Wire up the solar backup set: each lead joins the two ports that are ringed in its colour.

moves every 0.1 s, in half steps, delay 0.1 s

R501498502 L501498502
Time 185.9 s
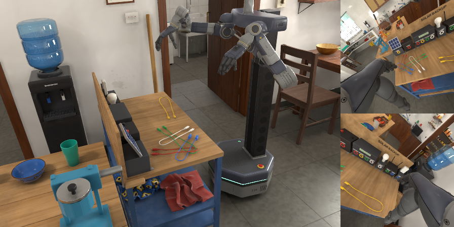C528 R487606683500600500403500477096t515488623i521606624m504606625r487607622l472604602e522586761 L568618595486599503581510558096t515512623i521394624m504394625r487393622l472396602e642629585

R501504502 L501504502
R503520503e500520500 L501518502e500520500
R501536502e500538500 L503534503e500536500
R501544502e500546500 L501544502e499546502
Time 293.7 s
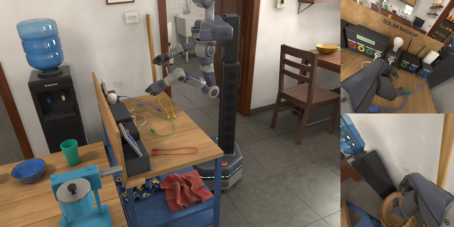C528 R458667794441557443430500572012t517528606i517566608m506544574r490540566l479540559e574635843 L454667660443555560570495571015t515474625i515432625m506457574r490460566l478461560e558683680

L506498493493504504500
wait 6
L502500499
hold
hold
Lt500501500i500499500
Lt500509502i500490502
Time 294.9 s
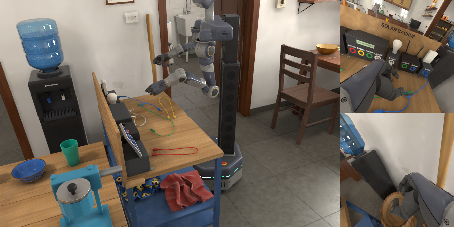C528 R458667794441557443430500572012t517528606i517566608m506544574r490540566l479540559e574635843 L455667659443557559572500569015t515474625i515431625m506457574r490460566l478461560e558683681

Lt500522502i500476502
Lt500532499i500469499
Lt501529497i501474496
hold
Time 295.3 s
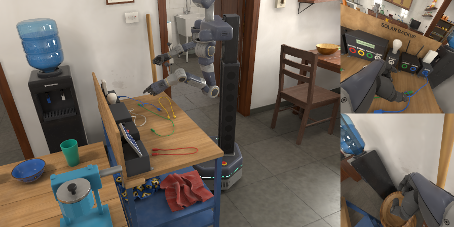C528 R458667794441557443430500572012t517528606i517566608m506544574r490540566l479540559e574635843 L455667659443557559572500569054t515500626i515404627m506457574r490460566l478461560e558683681

Lt500508498
hold
hold
L497508505499500498500t500492501i499508501
L489518512t500489501i499511501
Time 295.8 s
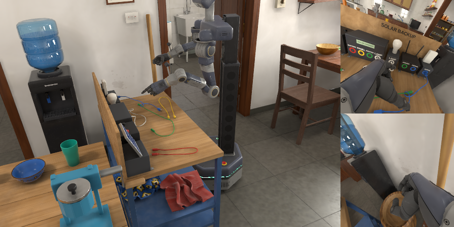C528 R458667794441557443430500572012t517528606i517566608m506544574r490540566l479540559e574635843 L455667659443557559572500569072t515512623i516395624m506457574r490460566l478461560e558683681

L483526516497498497500t500487501i500512501
L480530520495498495500t500489497i500508499
L475534523491498494500t500489491i500509490
L473536524490498491500t501487483i500511485
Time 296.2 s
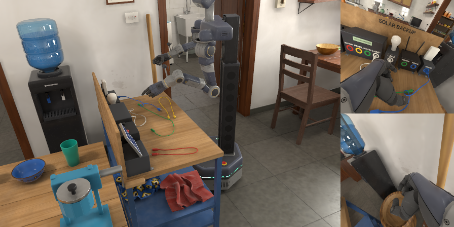C528 R458667794441557443430500572012t517528606i517566608m506544574r490540566l479540559e574635843 L451672662445561557572499570050t515498624i515409626m506457574r490460566l478461560e559682680

L472538528487498486500t501490485i501511483
L472538528482498483500t501489490i502510490
L475532524480500480500t501489496i502510496
L478526519482500481500t501489499i501510500
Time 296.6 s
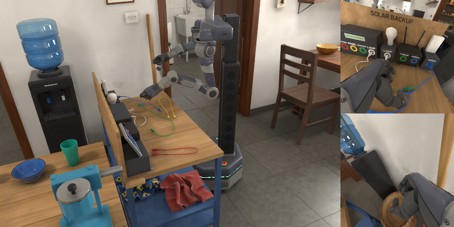C528 R458667794441557443430500572012t517528606i517566608m506544574r490540566l479540559e574635843 L445681668451571549571500571028t516483607i516424608m506457574r490460566l478461560e557683676

L481524516484498483500t499498499i500503499m500500499r500500499l500500499
L484524514483498485500t499503500i500502500m499500500r499500500l501500500
L486524515485500486500t500502500i500502500m499500500r499500500
L486526515487500486500t501498501m500500501r500500501
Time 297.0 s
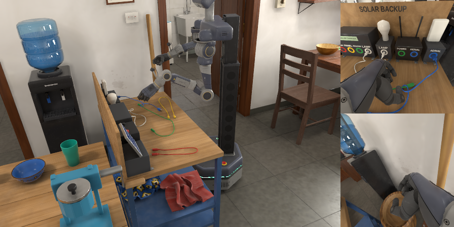C528 R458667794441557443430500572012t517528606i517566608m506544574r490540566l479540559e574635843 L441688672461583539570500571018t516477606i517431607m506456574r490460566l479461559e549684670

L488528513490500489500t501496500
L489528510493500494500t500496500
L492526508497500497500t500495498i501506498m500500499r500500499l500500499
L496522507499500498500t500498500i500501500m500500499l500501500
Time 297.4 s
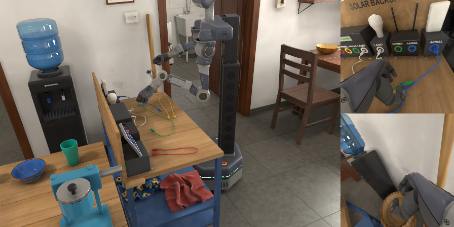C528 R458667794441557443430500572012t517528606i517566608m506544574r490540566l479540559e574635843 L438694675468589532570500571014t517474606i517433608m506457575r490460566l479461560e544684668

L497518505t501497499i501505499l500500499
L498514501498500499500t500501501i499498501m500500501l500500501
L500508500
Lr500500501
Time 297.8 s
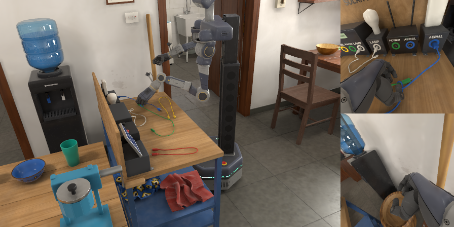C528 R458667794441557443430500572012t517528606i517566608m506544574r490540566l479540559e574635843 L436699676469590531570500571009t518471606i518437607m506457574r490460566l479461559e543684668

Li500499500
hold
L500500500i500501500
L489502512502502501500t500497499i500503499m500500499r500500499l500500499
L478506521502504501500t500499500i500501500e475498483
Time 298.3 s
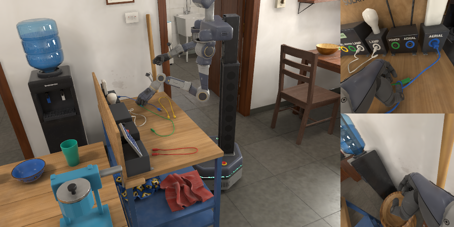C528 R458667794441557443430500572012t517528606i517566608m506544574r490540566l479540559e574635843 L436699677469590531570500571011t517472606i517435608m506457575r490460566l479461560e543684668

L481514516500504500500t501495498i501504498m500500499
L492524506t500500501i500499500m500500501
L499522504r500500501
L502516501t500502501
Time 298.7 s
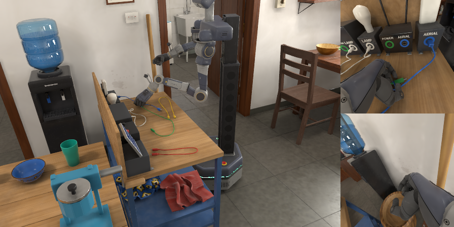C528 R458667794441557443430500572012t517528606i517566608m506544574r490540566l479540559e574635843 L432703680470590532572500570007t517469606i518437607m506457574r490460565l478461559e540683666

L502512499
L501512498
hold
Lt500501501
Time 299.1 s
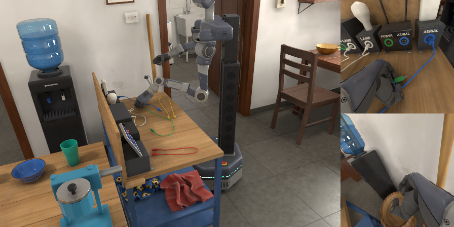C528 R458667794441557443430500572012t517528606i517566608m506544574r490540566l479540559e574635843 L432705680469590532572500570009t518470605i518435607m506457575r490460566l478461559e541683666

Lm500499500
hold
Lm500499499
Lt499501502
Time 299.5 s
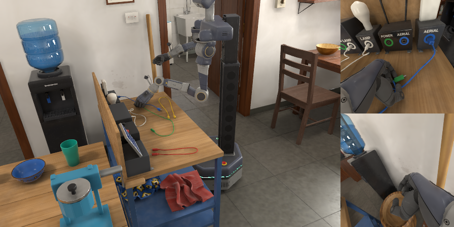C528 R458667794441557443430500572012t517528606i517566608m506544574r490540566l479540559e574635843 L432705680470590532572500570010t518471605i518435607m506456574r490460566l478461559e541683666

hold
Lt499496501i500504500m500501500
Lt500496501
L502504499t500497501i501505501
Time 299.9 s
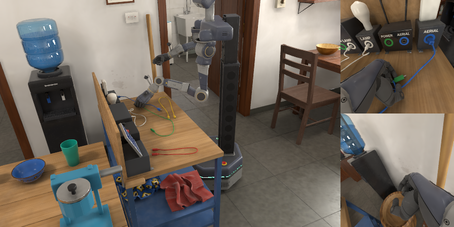C528 R458667794441557443430500572012t517528606i517566608m506544574r490540566l479540559e574635843 L432705680470590532572500570008t518470606i518436608m506456574r490460566l478461559e541683666

Lt500496499i500503499r500500499
Lt501489495i502510494m500500498r500500497l501500498
Lt501481491i503516490m500500497
L501504498t502481490i504517490m500500497r500500497l501499497
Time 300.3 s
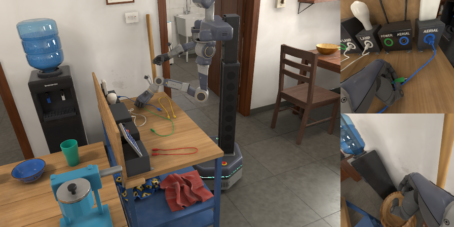C528 R458667794441557443430500572012t517528606i517566608m506544574r490540566l479540559e574635843 L433705680470590532572500570001t519465605i519441606m506457573r490460565l479461558e541683666

Lt501481490m500500497r500500497
Lt502481489i503517489m500500497r500500497l501500498
Li504518489m500500497r500500497l500500498
L501496498t502481488m500500497r500500497l500500498
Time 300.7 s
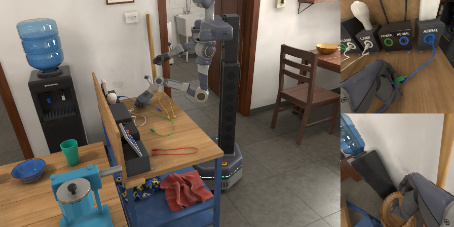C528 R458667794441557443430500572012t517528606i517566608m506544574r490540566l479540559e574635843 L433705680470590532572500570000t519463605i518441607m506457569r490460561l479460555e541683666

L501484496i504519488m500500497l500500498
L501468498t502480487m500500497r500499497l500499498
L502456499
L502460499i504520487m500499498l500499498
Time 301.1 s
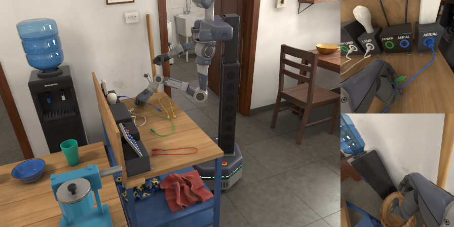C528 R458667794441557443430500572012t517528606i517566608m506544574r490540566l479540559e574635843 L432701680470590532572500570000t518463606i518442608m506457565r490460558l479460553e540683666

hold
Lr499499499l500499499
hold
hold
